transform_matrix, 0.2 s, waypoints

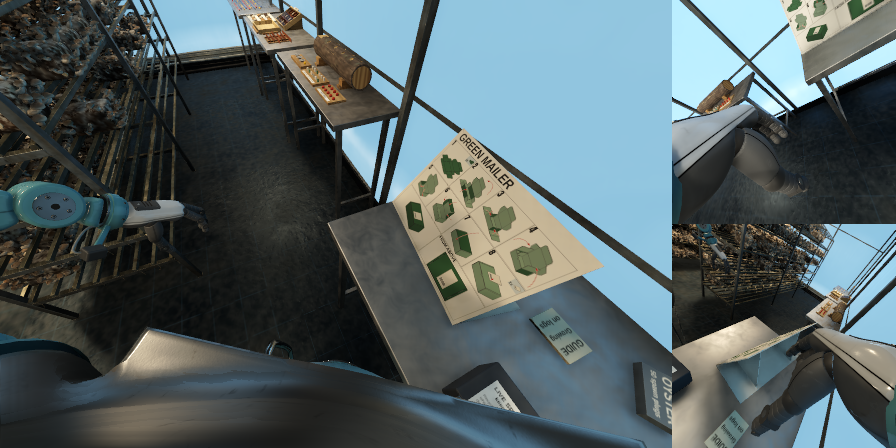R 364 -479 362, -19 18 -96, 71 71 0, 72, tips 15 -12 123, 16 105 124, 6 43 74. L 335 420 149, 0 0 -100, -87 50 0, 67, tips 15 -6 125, 21 -88 126, 4 -88 125. Base. Head 11 53. Camera 112 15 596, 59 11 -80, 19 -98 0
right matrix: -0.683 0.706 -0.190 0.364 0.681 0.709 0.183 -0.479 0.264 -0.004 -0.965 0.362; gripper: 0.072; thumb: 0.015 -0.012 0.123; index: 0.016 0.105 0.124; middle: 0.006 0.043 0.074
left matrix: -0.501 -0.866 0.002 0.335 -0.866 0.501 -0.005 0.420 0.003 -0.004 -1.000 0.149; gripper: 0.067; thumb: 0.015 -0.006 0.125; index: 0.021 -0.088 0.126; middle: 0.004 -0.088 0.125
base: 0.000 0.000 0.000
head: 0.191 0.927

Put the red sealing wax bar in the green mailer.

right matrix: -0.688 0.702 -0.184 0.362 0.679 0.712 0.181 -0.479 0.258 -0.001 -0.966 0.362; index: 0.016 0.106 0.124
left matrix: -0.501 -0.866 0.002 0.334 -0.866 0.501 -0.003 0.419 0.002 -0.003 -1.000 0.149
base: 0.014 0.017 0.053
